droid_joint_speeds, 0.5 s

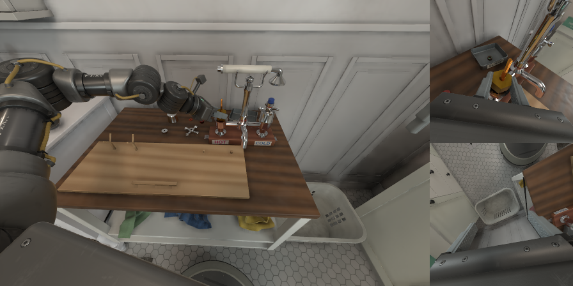R joints -27 146 43 97 -83 48 134, 472 -360 272, 0 0 -100, 0 100 0, 110. L joints 105 47 -103 115 -30 -15 -70, 622 139 129, 61 -58 -54, -69 -73 0, 36. Torso joints 579. Base. Head 16 44. Camera 129 23 459, 69 20 -70, 28 -96 0

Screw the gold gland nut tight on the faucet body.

[0.00, 0.00, 0.00, 0.01, 0.00, 0.00, 0.00, 0.00, 0.00, 0.00, 0.00, 0.00, 0.00, 0.01, 0.00, 0.52, 0.000, 0.000, 0.000, 0.000, 0.00, 0.00]
